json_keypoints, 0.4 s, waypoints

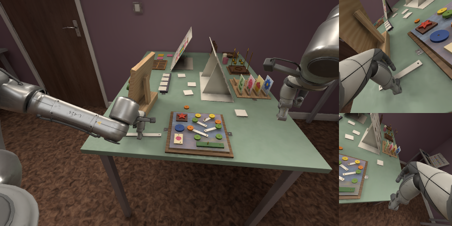R 604 -117 243, 0 0 -100, 98 -18 0, 24, tips 15 23 122, 17 79 124, 6 47 80, -11 43 71. L 565 348 18, 0 0 -100, -93 -37 0, 15, tips 16 -28 123, 18 -73 123, 7 -47 80, -11 -43 71. Base. Head 23 37. Camera 135 35 526, 73 31 -61, 39 -92 0
{"right": {"points": [603.6, -116.3, 362.5, 581.9, -112.9, 242.5, 625.5, -120.8, 242.6], "thumb": [15.1, 22.7, 122.2], "index": [17.0, 79.0, 123.6], "middle": [6.3, 47.3, 79.8], "ring": [-10.7, 43.5, 70.9]}, "left": {"points": [564.9, 348.1, 138.4, 548.6, 341.6, 18.4, 581.3, 354.6, 18.5], "thumb": [16.0, -28.5, 122.5], "index": [17.9, -72.9, 123.4], "middle": [7.1, -47.0, 79.5], "ring": [-10.6, -43.5, 71.4]}, "base": [0.0, 0.0, 0.000], "head": [0.397, 0.649]}

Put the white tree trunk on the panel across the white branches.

{"right": {"points": [603.8, -116.1, 362.5, 582.2, -112.7, 242.4, 625.6, -120.6, 242.5], "thumb": [15.5, 23.3, 122.2], "index": [17.1, 78.4, 123.6], "middle": [6.2, 46.9, 79.0], "ring": [-11.2, 43.2, 70.1]}, "left": {"points": [564.7, 347.8, 121.1, 548.7, 341.2, 1.0, 581.0, 354.1, 1.1], "thumb": [16.3, -28.4, 122.5], "middle": [7.1, -47.0, 79.4], "ring": [-10.6, -43.5, 71.5]}, "base": [0.0, -0.1, 0.000], "head": [0.396, 0.650]}
